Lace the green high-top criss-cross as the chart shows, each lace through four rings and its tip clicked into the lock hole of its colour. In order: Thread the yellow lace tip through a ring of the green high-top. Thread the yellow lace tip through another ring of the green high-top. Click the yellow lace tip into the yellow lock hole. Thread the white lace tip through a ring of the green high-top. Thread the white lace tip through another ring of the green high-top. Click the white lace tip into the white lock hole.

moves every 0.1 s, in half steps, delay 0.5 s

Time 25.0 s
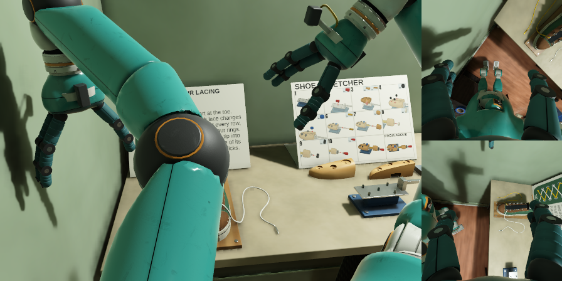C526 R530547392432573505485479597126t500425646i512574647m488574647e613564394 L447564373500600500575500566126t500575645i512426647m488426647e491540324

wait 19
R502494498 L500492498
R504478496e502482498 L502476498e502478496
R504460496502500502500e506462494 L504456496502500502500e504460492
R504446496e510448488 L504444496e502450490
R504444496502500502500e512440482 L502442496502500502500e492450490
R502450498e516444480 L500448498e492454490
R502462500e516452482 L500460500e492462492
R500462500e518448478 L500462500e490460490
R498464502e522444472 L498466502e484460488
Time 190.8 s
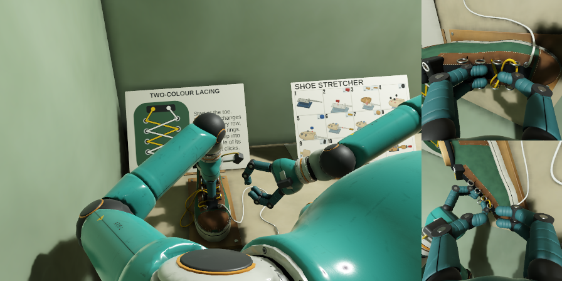C526 R515621432420550535545587479013t500484630i512514631m488514631e630567433 L492625444496591541509542410016t500519633i512486631m488486631e453589359

hold
Lt500498500
hold
hold
L500500506t500495500i500505500m500505500
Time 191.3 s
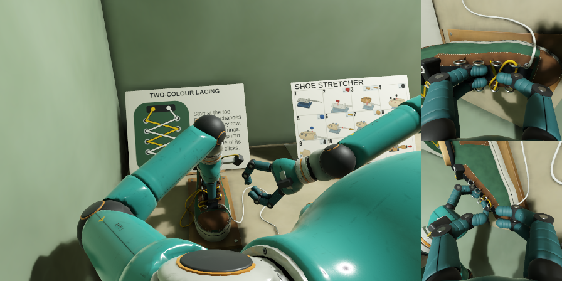C526 R515621432420550535545587479013t500484630i512514631m488514631e630567433 L492627444496591541509542409013t500516629i512486631m488486631e453590359

L500496508
L500496510t500501501i500505500m500505500
L498498510i500505500m500505500
L498498510t500504500i500505500m500505500
L498500510i500505500m500505500
L498502510i500505500m500505500
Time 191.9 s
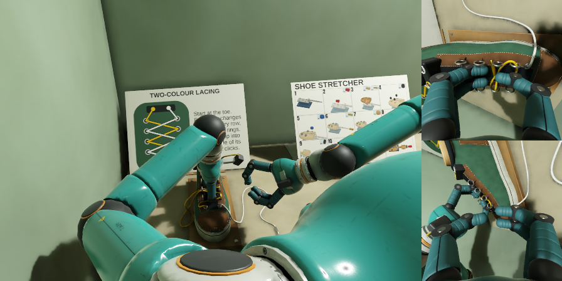C526 R515621432420550535545587479013t500484630i512514631m488514631e630567433 L492626445496591541509542409006t500512629i512489631m488489631e454589359

L498502510i500505500m500505500
Lt500497500i500501499m500501499
L498502508t500494499i500501498m500501498
Lt500493498i500501498m500501498
Lt500494499
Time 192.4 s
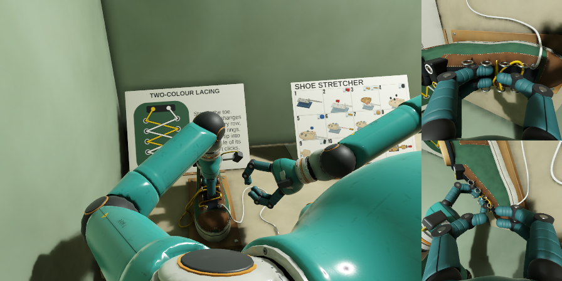C526 R516621432420550535545587479013t500484630i512514631m488514631e630567433 L492626447497591541509541409004t500517629i512496631m488496631e455588360

hold
Lt500495499i500502499m500501500
Li500503499m500502499
Lt500494498
hold
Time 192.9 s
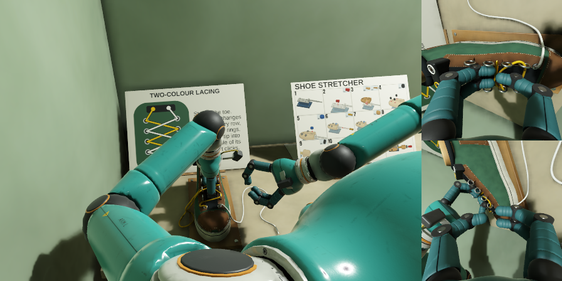C526 R515621432420550535545587479013t500484630i512514631m488514631e630567433 L492625447497591541509541409000t500515628i512497629m488498629e455588361

L500500504i500504498m500501500
L500498502t500494498m500501500
L500492498
L500486494t500494498m500502500
L500484492i500506497
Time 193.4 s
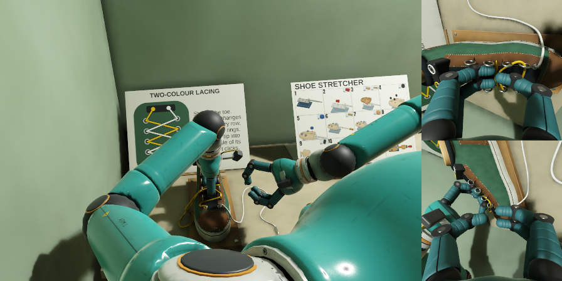C526 R515621432420550535545587479013t500484630i512514631m488514631e630567433 L492625447497591541509541409000t500514629i512497630m488500628e455588361

L500482492
L500478490
L502474490e492482500
L502480492
L500488494
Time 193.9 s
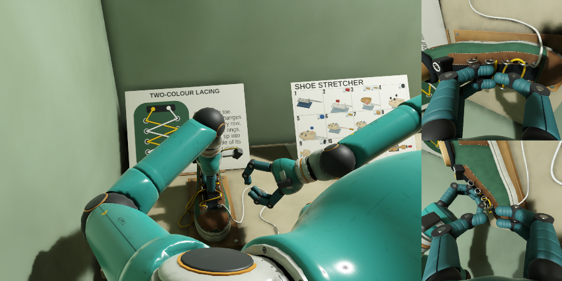C526 R515621432420550535545587479013t500484630i512514631m488514631e630567433 L492623446496591542509542410000t500512629i512495632m488501629e454587360

L500496496
L500498500
hold
hold
hold
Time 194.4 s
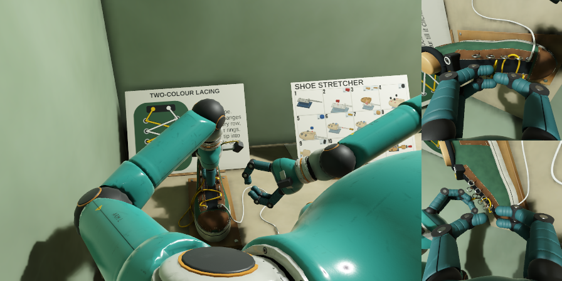C526 R515621432420550535545587479013t500484630i512514631m488514631e630567433 L492617444496591542509542410000t500511629i512495632m488501629e452584360

L496498500498508500500
L490496500496518500500
L480492500496534502500
L474490500494548502500
L470488499492554500500
L470488499490558500500
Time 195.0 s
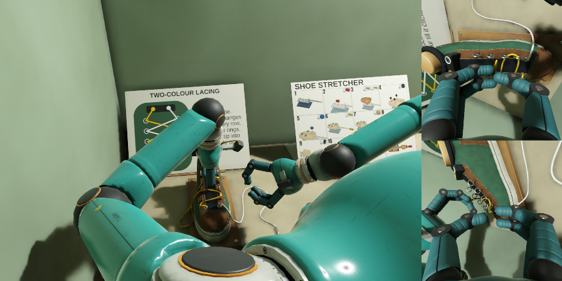C526 R515621432420550535545587479013t500484630i512514631m488514631e630567433 L492617444497591541508541409000t500511629i512495632m488501629e452584360

L472490500492560502500
L472494498494560504500
L472502492494558506500
L476508490494558508500
L478512488496560508500
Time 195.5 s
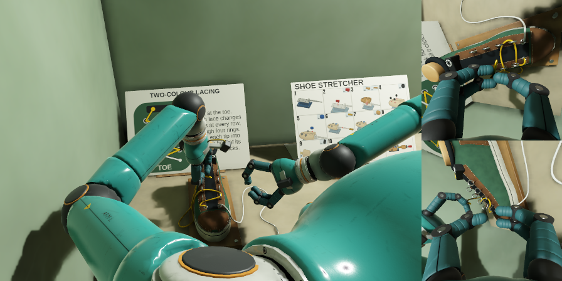C526 R515621432420550535545587479013t500484630i512514631m488514631e630567433 L486614444511593534471536411000t500511629i512495632m488501629e448580358

L480516486496560508500
L480518484496558508500
L480520484498558508500i500508495m500502499
L482522484498560510500
L482524482498560510500
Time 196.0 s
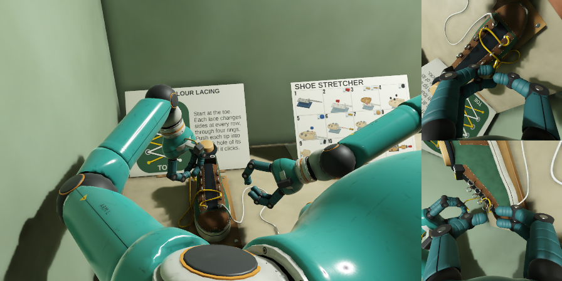C526 R515621432421550535545587479013t500484630i512514631m488514631e630567433 L479614441521596519426528439000t500511629i512495632m488501629e449576360

L482524482498558510500
L482526482500558510500
L484528484500560508500
L482528484500558508500
L484528488502558508500
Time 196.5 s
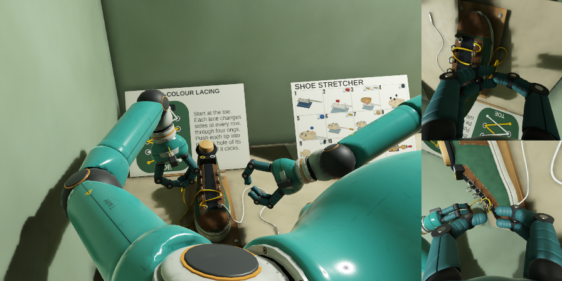C526 R515621432421550535545587479013t500484630i512514631m488514631e630567433 L474620437519598504403520489000t500511629i512496632m488502629e450575361

L484530490504560508500e492502492
L484534490504560506500
L482538490506558504500
L482544492506558504500
L480544492506558506500
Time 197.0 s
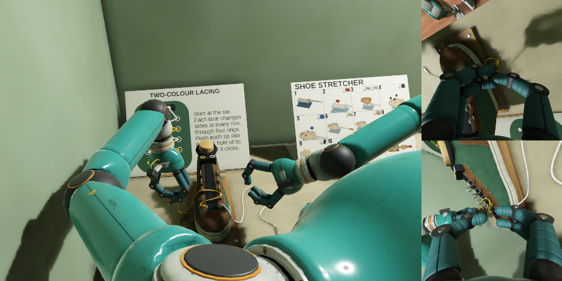C526 R515621432420550535545587479013t500484630i512514631m488514631e630567433 L468628432511599496410511543000t500511629i512496632m488502629e450577360

L478546494506552504500
L474548494506542502500
L472538496504524502500
L474524498502508500500
L476516498
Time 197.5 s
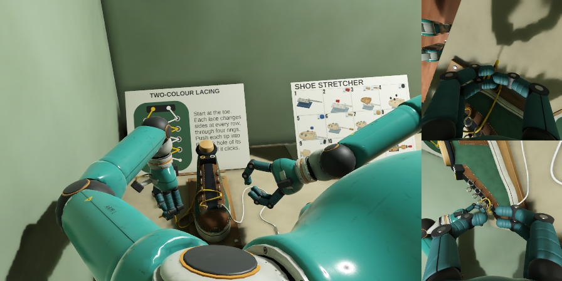C526 R515622432421550535545587479013t500484630i512514631m488514631e630567433 L464638429502600498448503585000t500511629i512496632m488502629e447580357

L478514498
L484510500
L490506500
hold
L498502500
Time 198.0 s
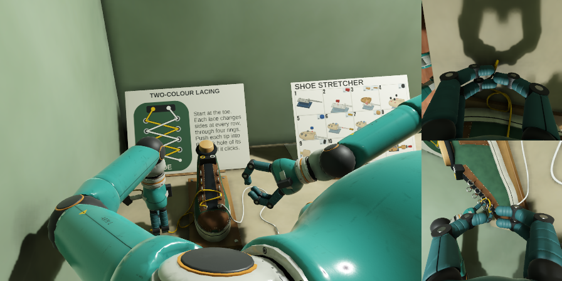C526 R515621432420550535545587479013t500484630i512514631m488514631e630567433 L456648428500600501471499596000t500511629i512496632m488502629e445584354

hold
hold
Li500506497
Lt500499499i500502499m500501500
Lt500501500i500499500m500499500
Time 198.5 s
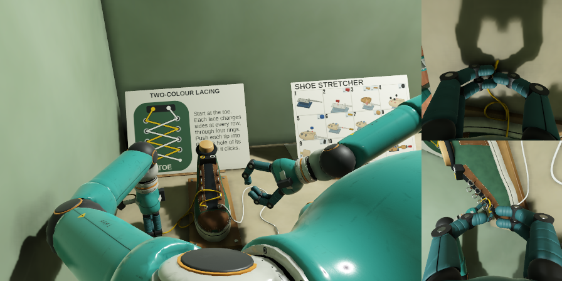C526 R515621432420550535545587479013t500484630i512514631m488514631e630567433 L453650428500600501471499596000t500511629i512496632m488502629e445585353

Lt500503500i500498500m500498500
L500498500t500504500i500496500m500496500
Lt500509500i500488499m500485501
Lt500511501i500485499m500484501
Lt500507501i500488499m500484501
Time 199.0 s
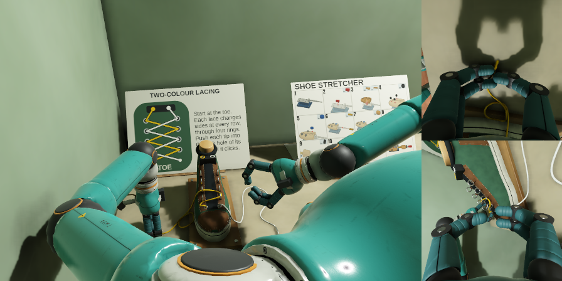C526 R515621432420550535545587479013t500484630i512514631m488514631e630567433 L453650428500600501471499596000t500511629i512496632m488502629e445585353

Lt500501500m500490501
hold
hold
hold
Lm500499500
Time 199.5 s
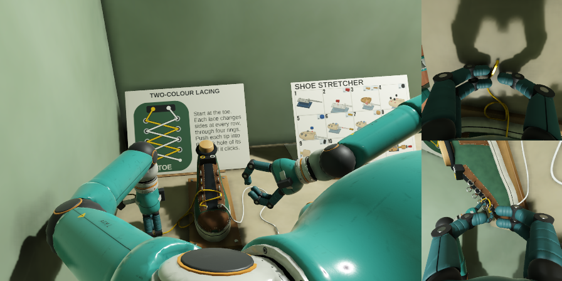C526 R515621432420550535545587479013t500484630i512514631m488514631e630567433 L453650428500600501471499596018t500521630i512484631m488488630e445585353

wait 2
L500496500
L500492500
L502486502500492500500
L504484502500482500500
L504488502500468500500
L504494504500458500500
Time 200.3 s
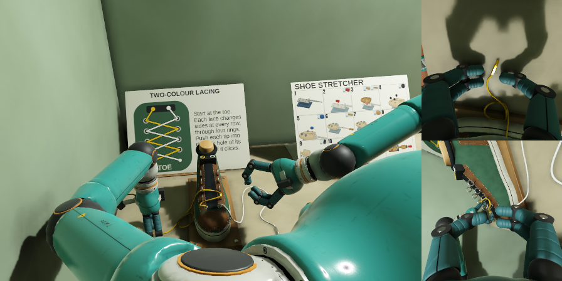C526 R515621432420550535545587479013t500484630i512514631m488514631e630567433 L453650428500600501471499596024t500521629i512480631m488480630e445585353

L506498504500456500500
L506498502500458500500
L504498500500468500500e500496502
L502500502500480500500
L500500502500490500500
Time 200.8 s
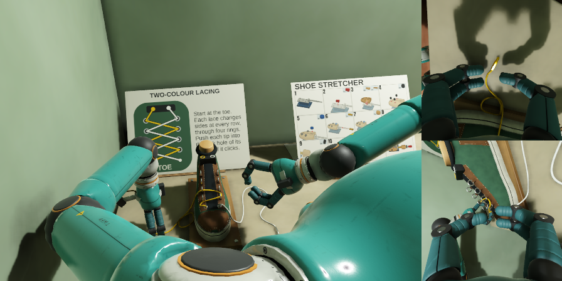C526 R515621432420550535545587479013t500484630i512514631m488514631e630567433 L454646429500600501454499589024t500521629i512480631m488480631e445584354

hold
hold
hold
hold
L498502498500506500500t500505500i500496499m500495500
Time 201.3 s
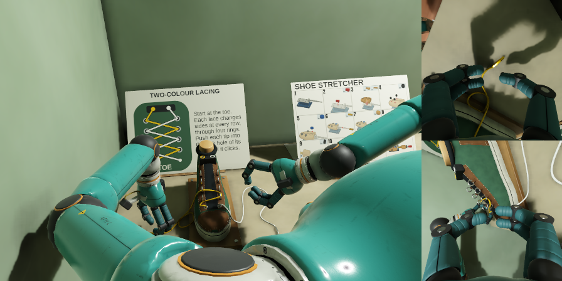C526 R515621432420550535545587479013t500484630i512514631m488514631e630567433 L455646429500600501430499571024t500521629i512480631m488480631e445584354

L498504498500512500500
L496506498500522500500i500496500m500496500
L496508500500530500500
L496516500500526502500
L498522498500516500500
L498520498500508500500
L498514500
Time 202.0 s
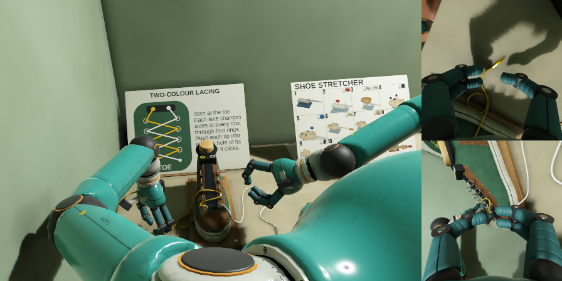C526 R515621432420550535545587479013t500484630i512514631m488514631e630567433 L454647429500600501434499575031t500525629i512477630m488476631e445584354

hold
L500506500
hold
hold
Lm500500501
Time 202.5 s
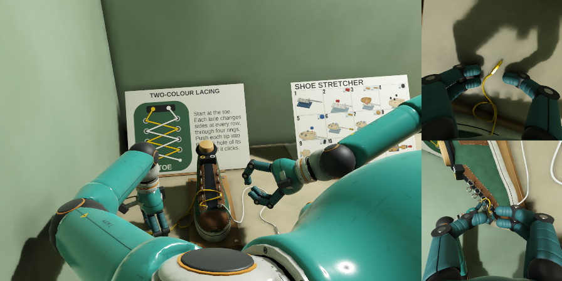C526 R515621432421550535545587479013t500484630i512514631m488514631e630567433 L454651429500600501448499585033t500526629i512476630m488476630e446585354

hold
Lt500500501
hold
Lt500496501i500504501m500503501
Lt500495500m500504500
L502506500i500505500m500505500
Lt500497500i500505500m500505500
Li500505500
Lt500498501i500504501m500504501
Lt500497501i500504501m500504501
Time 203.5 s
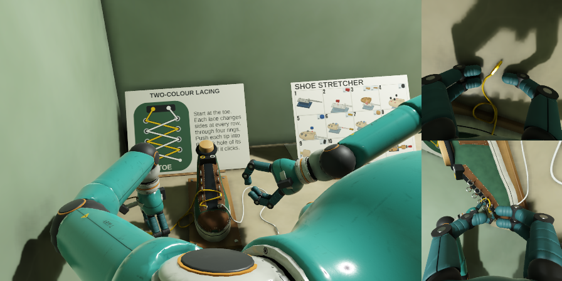C526 R516622432420550535545587479013t500484630i512514631m488514631e630567433 L454651429500600501448499585028t500523629i512478630m488478630e446585354

Li500504501m500504501
Lt500496500i500505500m500505500
Lt500496500i500505500m500505500
Lt500496500i500505500m500505500
Lt500496500i500504500m500504500
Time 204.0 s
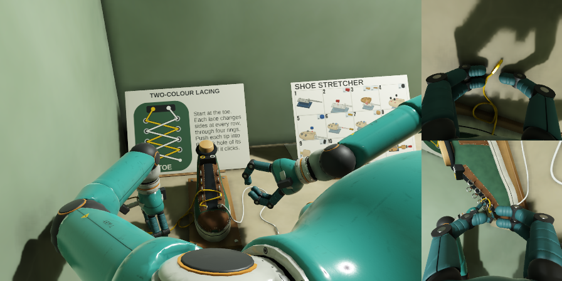C526 R516621432420550535545587479013t500484630i512514631m488514631e630567433 L454651429500600501448499585018t500519629i512484630m488484630e446586354

Li500504501m500504501
Lt500496501i500504501m500504501
Lt500496501i500504501m500504501
Lt500496500i500505500m500504500
Lt500496500i500505500m500505500
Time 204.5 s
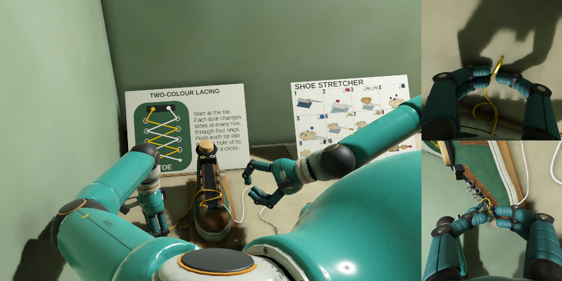C526 R516621432420550535545587479013t500484630i512514631m488514631e630567433 L454651429500600501448499585006t500514629i512491630m488490630e446586354

Lt500496500i500500501
Lt500496500i500499500m500504500
Lt500495500
Lm500502500
L500506498t500500499m500501500
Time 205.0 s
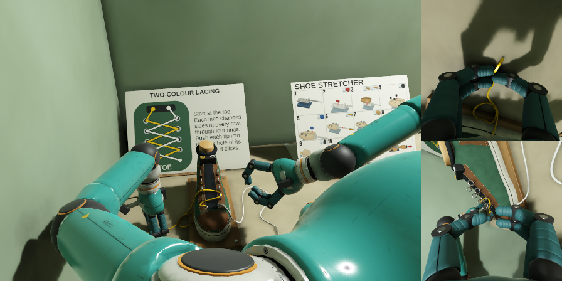C526 R516621432420550535545587479013t500484630i512514631m488514631e630567433 L454651429500600501448499585000t500509629i512496630m488496630e446586354

Lt500499498i500503499m500502499
Lt500497497i500504498m500504498
L500504498m500503499
L500498500
L500490500i500504498m500503498
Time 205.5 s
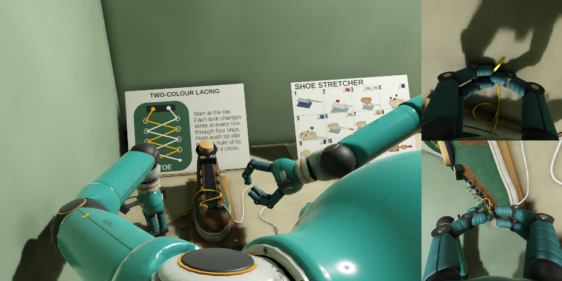C526 R516621432420550535545587479013t500484630i512514631m488514631e630567433 L454651429500600501448499585000t500507630i512494631m488498631e446585354

L498476500t500495497m500504498
L498468500m500503498
L500476500t500497499i500502499m500502499
L502486500
hold
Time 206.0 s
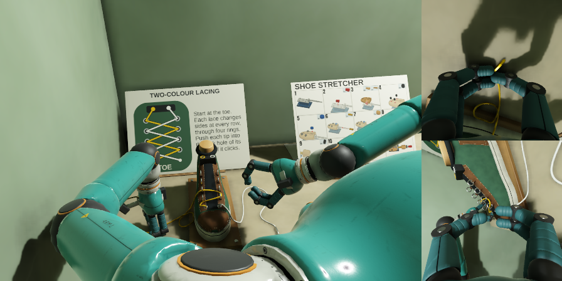C526 R515622432420550535545587479013t500484630i512514631m488514631e630567433 L454650429500600501448499585000t500507629i512496630m488499630e446585354

hold
hold
L502496500500492500500
L506490502500482498500
L510480504498470498500
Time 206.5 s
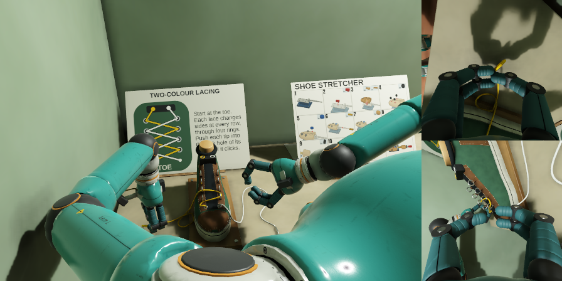C526 R515621432420550535545587479013t500484630i512514631m488514631e630567433 L454645429500600501448499585000t500507630i512495631m488499631e444583354

L514474506496458498500
L518468508496452498500
L520468506496448498500
L518468506498448498500
L516468506498448496500e504482508
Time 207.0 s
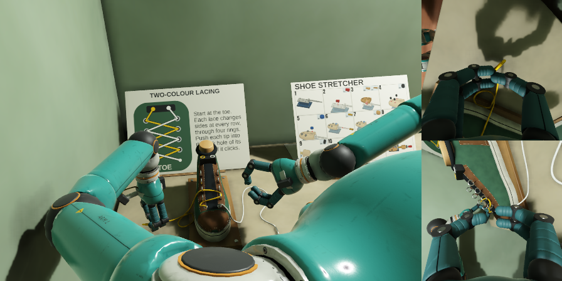C526 R515621432420550535545587479013t500484630i512514631m488514631e630567433 L455642429501600501437500578000t500507630i512495631m488499631e445582354

L516470508498448496500e504482508
L514472508498448496500
L514478508498448496500
L514478508500448496500
L512480508500448496500
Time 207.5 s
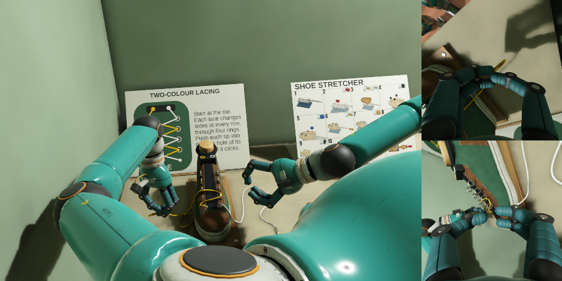C526 R515621432420550535545587479013t500484630i512514631m488514631e630567433 L460633431504600499408504539000t500507630i512495631m488499631e447578357

L510480508500448496500
L510480510502450496500
L510480510502450496500
L510480512502448496500
L512482512502448496500
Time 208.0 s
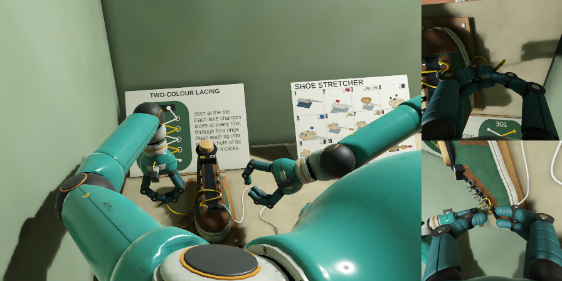C526 R515621432420550535545587479013t500484630i512514631m488514631e630567433 L464626433509600501401509490000t500507630i512495631m488499631e448576359

L512482510502448496500
L512482510502448496500
L512484510502448496500
L512484510504448498500e498494500
L512486510504448498500
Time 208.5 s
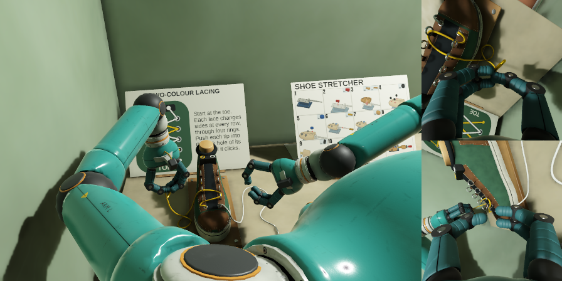C526 R515621432420550535545587479013t500484630i512514631m488514631e630567433 L467621436511599508418513444000t500507630i512495631m488499631e448576359

L512486510504448496500
L516488510504448496500
L516488508502448498500
L518490508502448498500
L520494506504448498500
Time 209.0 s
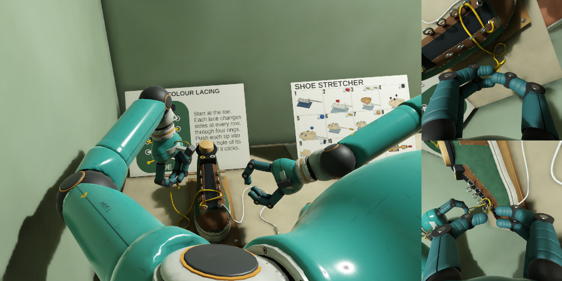C526 R515621432420550535545587479013t500484630i512514631m488514631e630567433 L470616439508598515456517412000t500507630i512495631m488499631e448575359

L520498504504448500500
L518500502504448500500
L520504502504448500500
L520506500504448502500
L522508498504448502500t500497498
